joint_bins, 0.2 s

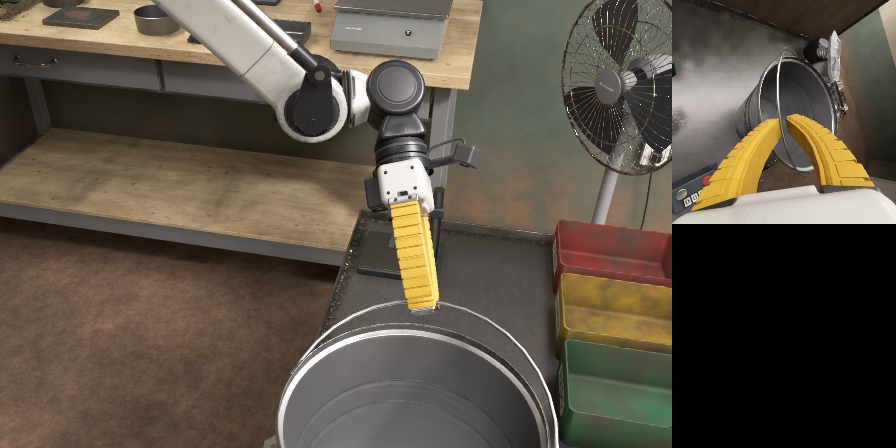R joints -16 73 135 -49 85 18, 780 8 295, 28 -70 -66, -11 -70 70, 9. Torso joints 401. Camera 807 -601 835, -17 80 -57, 98 22 1

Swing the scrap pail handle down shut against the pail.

127 130 129 126 128 127 113 128
